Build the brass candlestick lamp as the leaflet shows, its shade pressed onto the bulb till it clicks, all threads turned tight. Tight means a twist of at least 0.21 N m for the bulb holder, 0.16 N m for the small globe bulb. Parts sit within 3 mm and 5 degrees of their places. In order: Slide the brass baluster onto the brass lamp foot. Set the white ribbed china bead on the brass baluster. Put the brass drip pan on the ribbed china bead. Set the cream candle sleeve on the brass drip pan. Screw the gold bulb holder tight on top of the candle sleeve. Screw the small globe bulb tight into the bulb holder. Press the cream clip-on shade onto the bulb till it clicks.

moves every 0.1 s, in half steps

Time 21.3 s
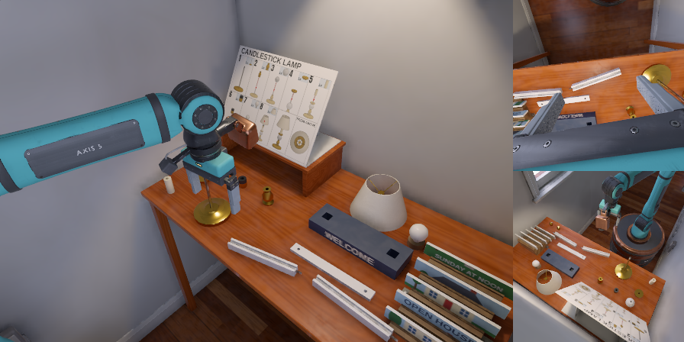C538 R461635400500600500422500563110

R498498499500500500495
R501500512498490500500
R508506533495476503491
R519514561491456504500
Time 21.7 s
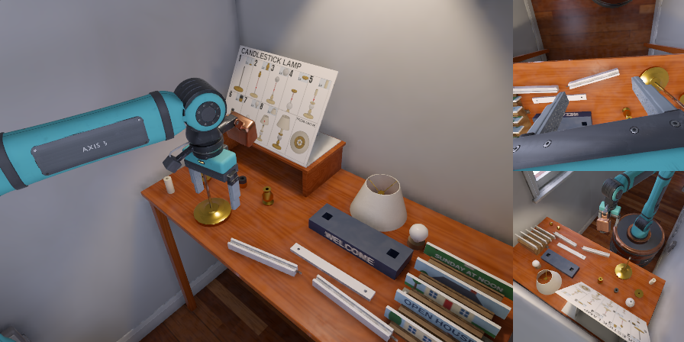C538 R462635403499600498417500556097

R530522585487438507491
R536526600483424506500
R538530610483418504491
R540534612482416502500
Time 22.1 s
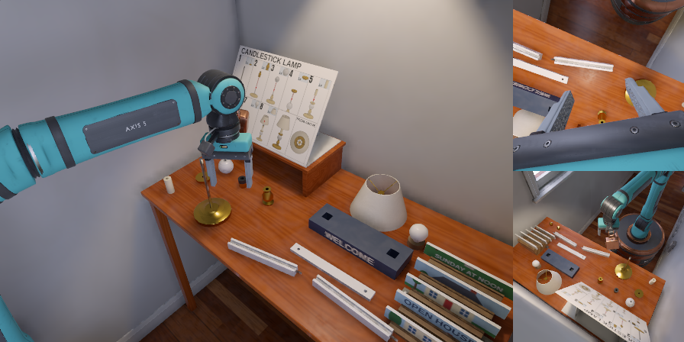C538 R470641422499599487401501511079

R541536613482416501492
R542540611481416497500
R544544611482418494492
R543550607483422492500
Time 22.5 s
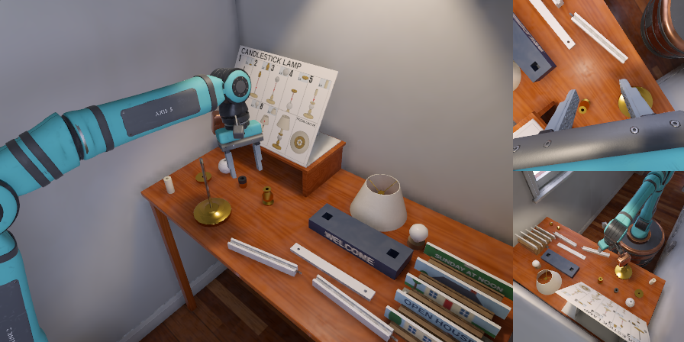C538 R478649442511597477409500459063

R543554605485424491493
R539562599487428491500
R538570594489432488497
R533580580493444489500
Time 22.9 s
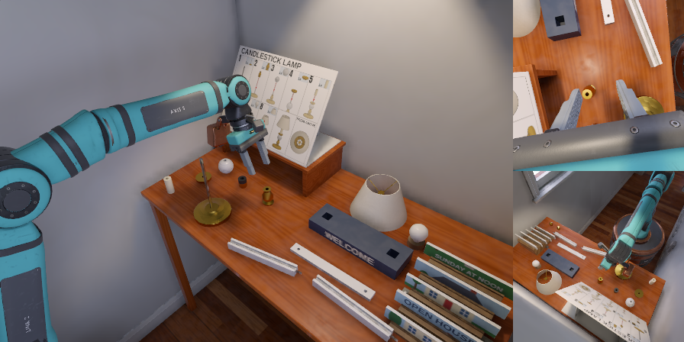C538 R486661460527593477436499423053

R525590566496454491500
R515586542499470494500
R507572521499484496500
R501546506
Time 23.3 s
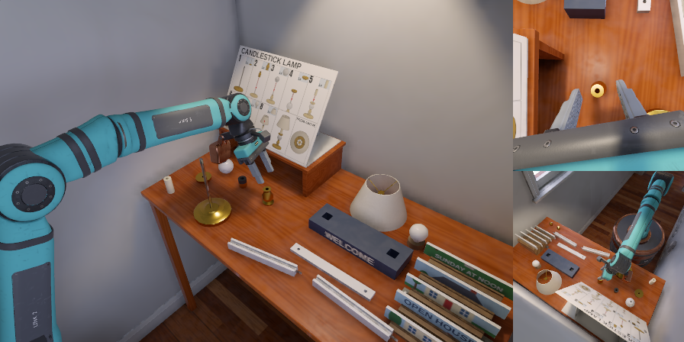C538 R489675468534592480450499413053

hold
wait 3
R500498498
hold
R499496496
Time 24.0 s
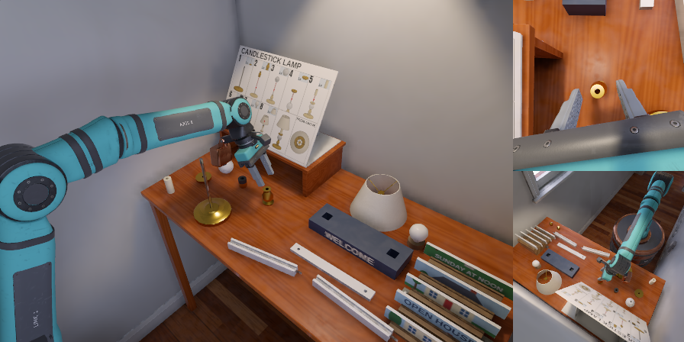C538 R489678468534592480450500413053

hold
hold
hold
R498500500
R500512506
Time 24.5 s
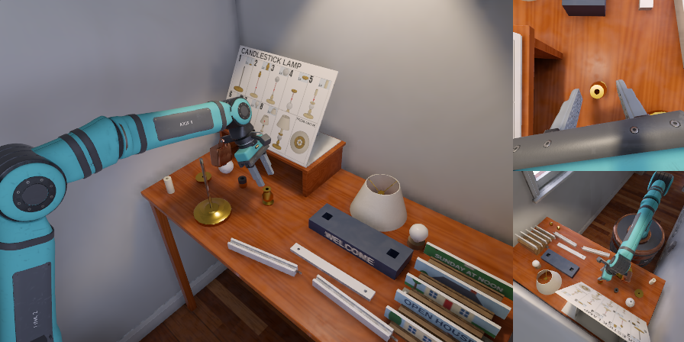C538 R489677468534592480450500413053

R501528512
R501546512
R500554508
R499550502
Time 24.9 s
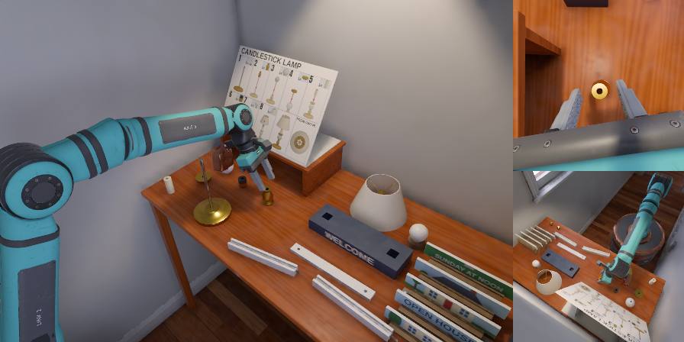C538 R489685470534592480450500413053

R498540499
R498524499
hold
hold
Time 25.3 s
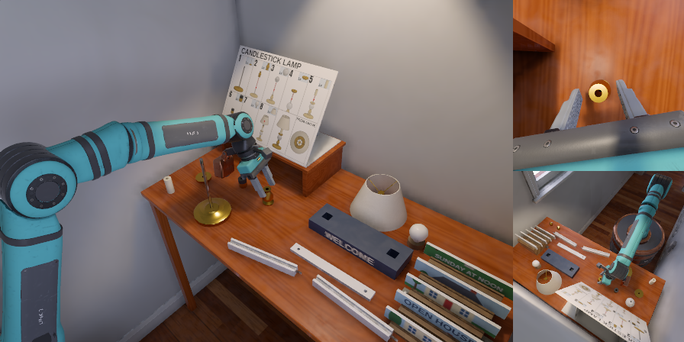C538 R489691470534592480450500413053

R500498498500500500460
R500498498500500500460
R500498500500500500460
R498498500500500500473
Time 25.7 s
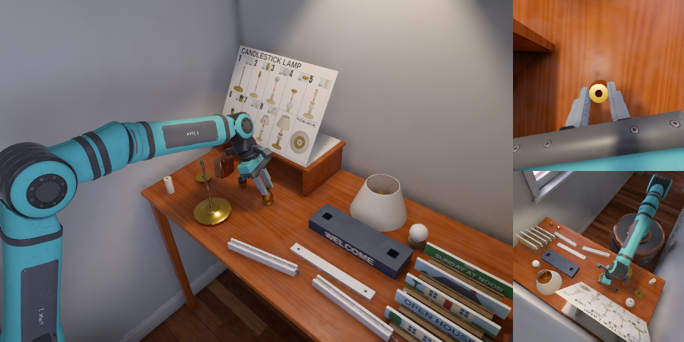C538 R489691470534592480450500413026

hold
hold
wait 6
R498472499
R498442499
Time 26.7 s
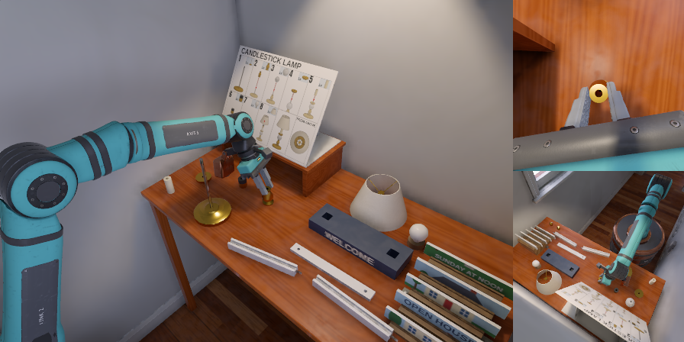C538 R489690470534592480450499413026

R496400499
R494376500
R489360497
R483354496
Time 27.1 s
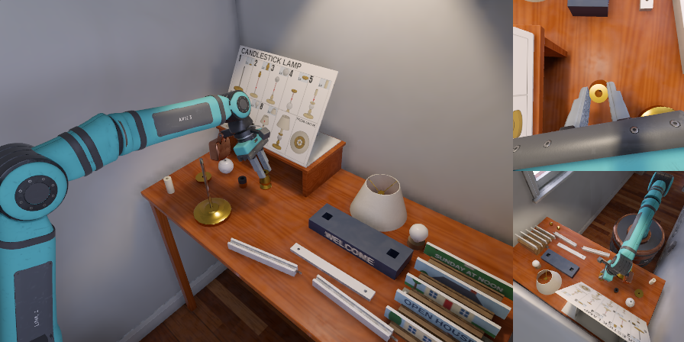C538 R488670470534592481450500413026

R476354494
R467356494
R452362489
R436370485
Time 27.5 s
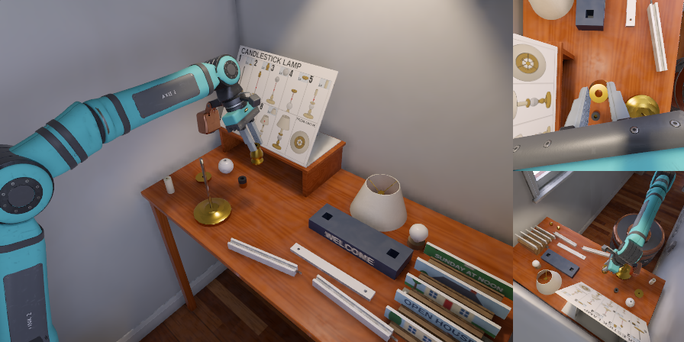C538 R483644469534592481451500413026

R412392479500498498500
R391418476
R376450473
R374476474
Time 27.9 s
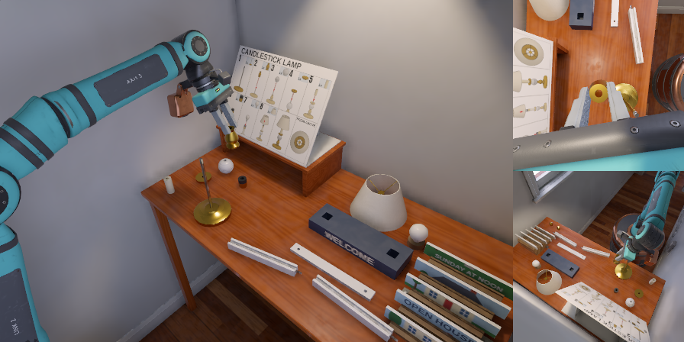C538 R465628465535592481451500413026

R382496474500500502500
R398510478
R428524483
R458534490
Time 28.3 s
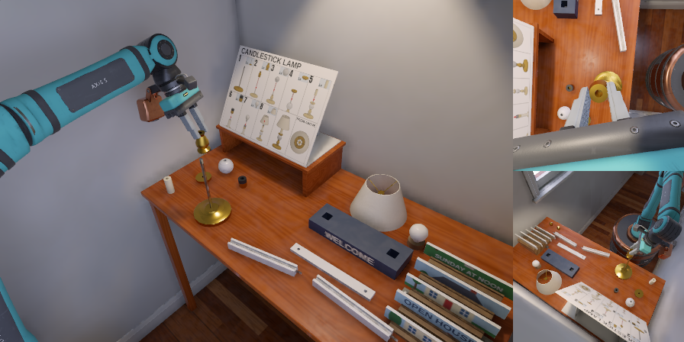C538 R446629461535592481452500412026

R483528496
hold
R497500497
hold
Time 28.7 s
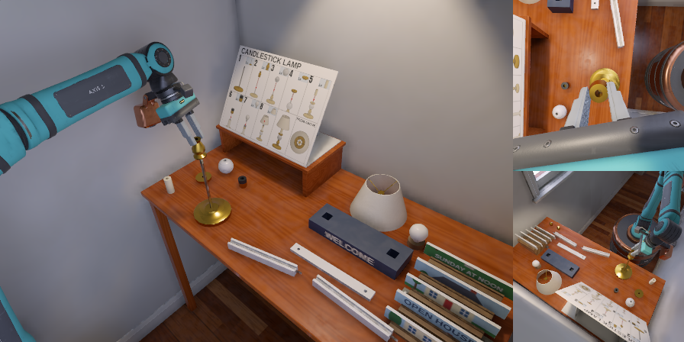C538 R444633461534592481451500413026

hold
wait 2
R500500498
R500504498
R500508498
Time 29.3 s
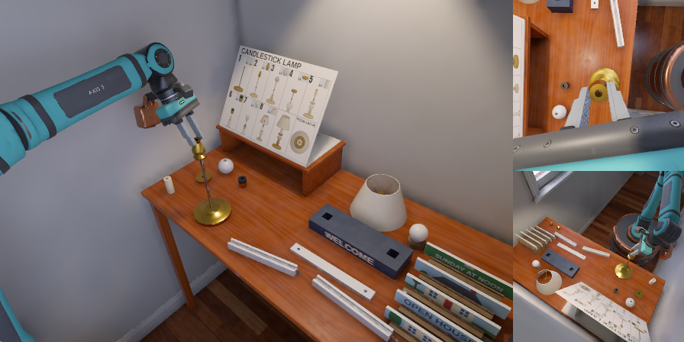C538 R444634461534592481451500413026

R500510498
R500510498
R498510500
R498508499
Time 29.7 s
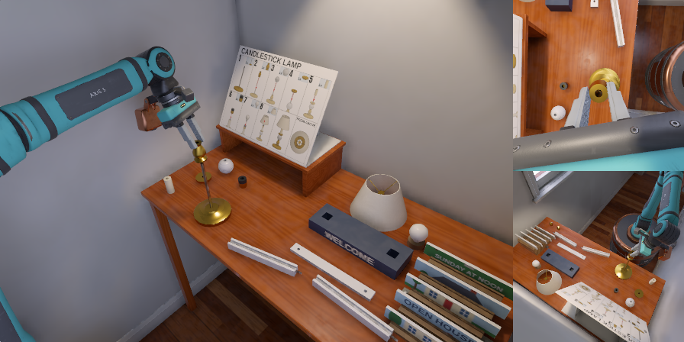C538 R444636461534592481451500413026

hold
R500500498
hold
hold
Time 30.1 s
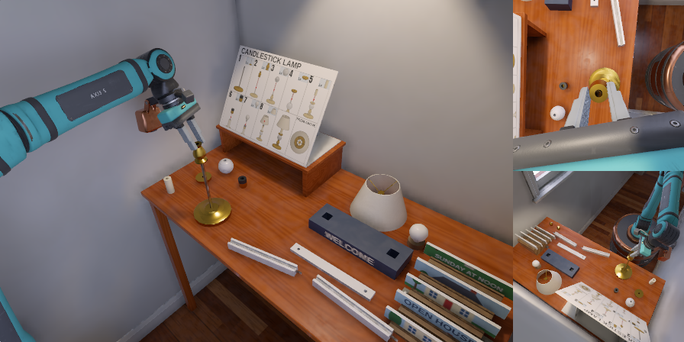C538 R444637461534592481451500413026

hold
hold
R499496496
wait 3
R500518498
R500542498
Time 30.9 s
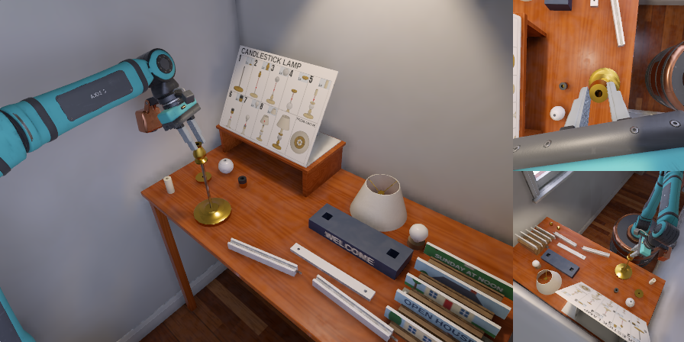C538 R444638461534592481451500413026

R500572498
R500586498
R500598498
R500600498
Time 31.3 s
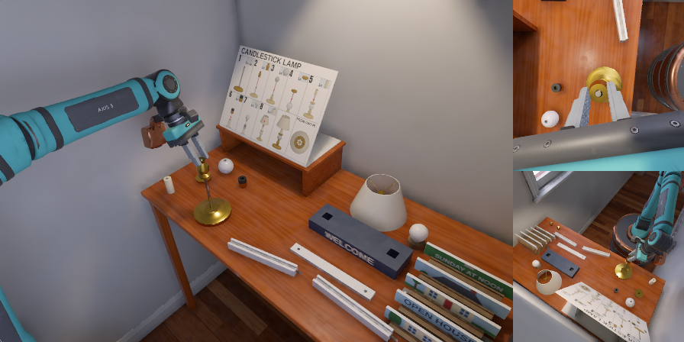C538 R444653461534592481451500413026

R498602499
R498600499
R498598499
R500592498
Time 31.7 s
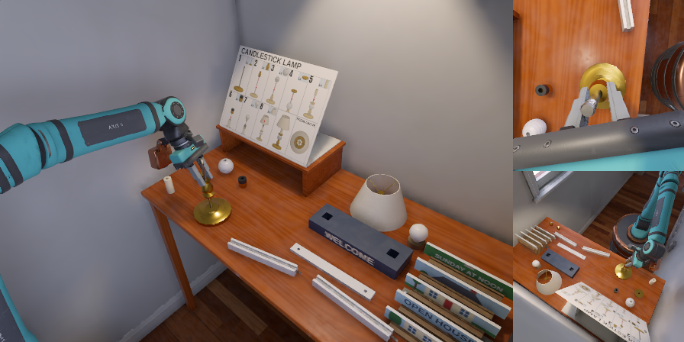C538 R444672461534592481451500413026

R500574498
R499552496
R497524497
R498508499
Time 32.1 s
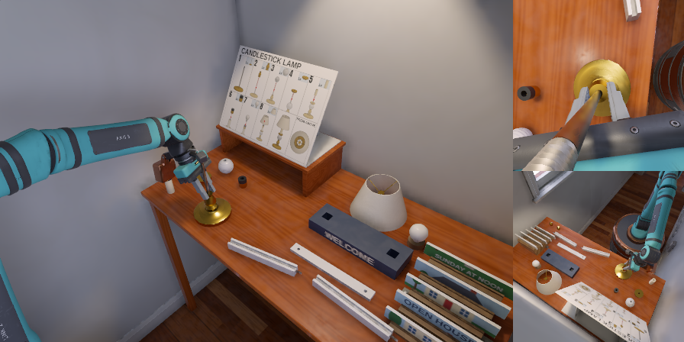C538 R444684461534592481451500413026

hold
hold
R500498498500500500518
hold
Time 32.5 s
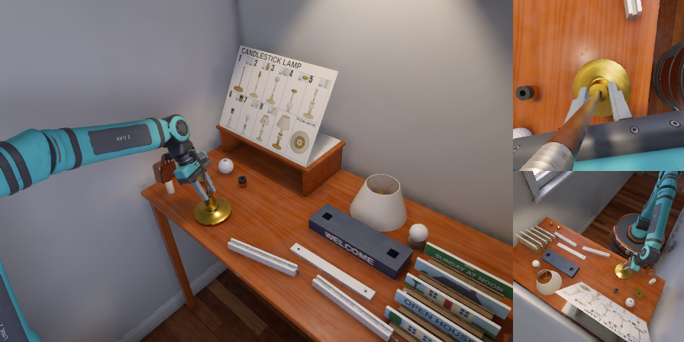C538 R444684461534592481451500413040

hold
hold
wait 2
R490476502500500500508
R479458514500498500531
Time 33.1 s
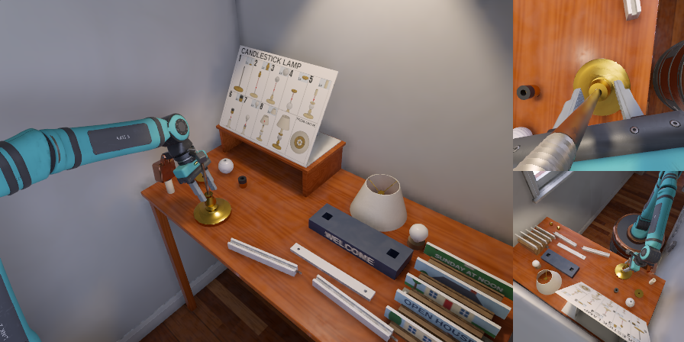C538 R443682461534592481451500413058

R458454539500494500500
R449468568500488500510
R471484600500478498500
R505494620500466498500
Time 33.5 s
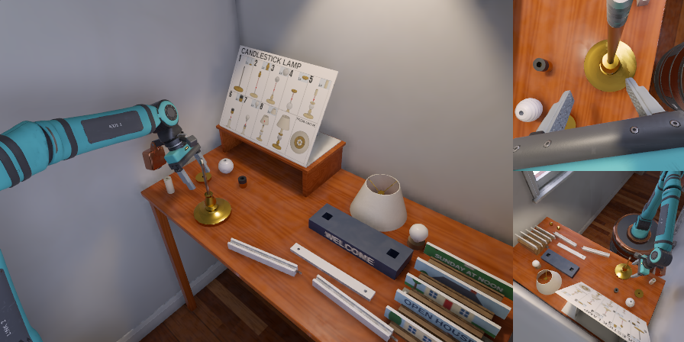C538 R437677475537592484460500408079

R535500631500458498500
R546502633500456498500
R550502626501458496500
R549506620501458496500
